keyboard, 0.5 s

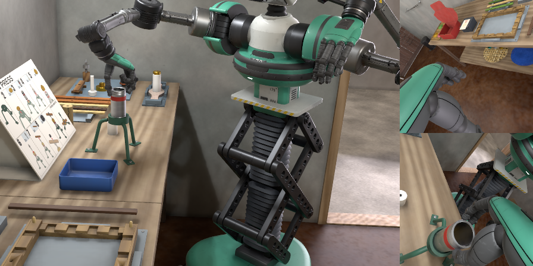R -237 454 1562, -1 100 0, 75 1 66, 52, tips 15 13 124, 23 80 126, 6 80 125, -10 41 66, -22 39 59. L 327 274 1182, 0 100 0, 65 0 76, 96, tips 15 12 123, 21 -106 124, 4 -106 125, -13 -107 122, -28 -104 102. Base. Camera 1472, 2 35 94, 100 -5 0

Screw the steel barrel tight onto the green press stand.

R> a1 e2 x10 thumb 0 2 0 index 0 -9 0 middle 0 -9 0
